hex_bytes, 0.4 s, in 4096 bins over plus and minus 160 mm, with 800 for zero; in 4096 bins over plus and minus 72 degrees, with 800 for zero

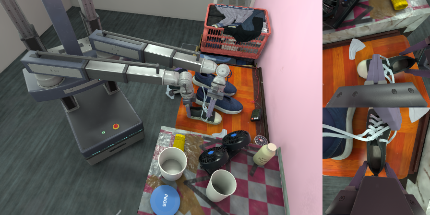R 156 880 642, 20 98 -5, -25 0 -97, 51. L 245 843 591, -22 82 -53, -94 -2 35, 0. Camera 912, -1 80 61, 100 1 0

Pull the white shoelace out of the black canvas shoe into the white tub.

8008008008008008007BE8D98267B97E88ABC07FFF
